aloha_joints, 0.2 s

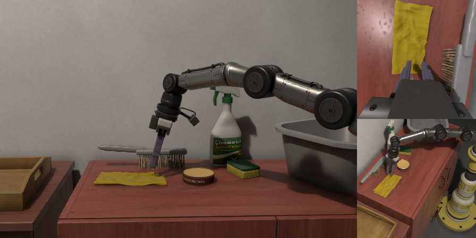R joints 6 69 0 33 12 68 -49, 691 -25 869, 20 17 -96, 64 -77 0, 24. Camera -82 823 1213, 62 -77 -18, -78 -63 1
[0.100, 1.204, -0.008, 0.570, 0.201, 1.191, -0.858, 0.30]

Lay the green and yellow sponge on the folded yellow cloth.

[0.101, 1.200, -0.015, 0.566, 0.200, 1.208, -0.855, 0.30]
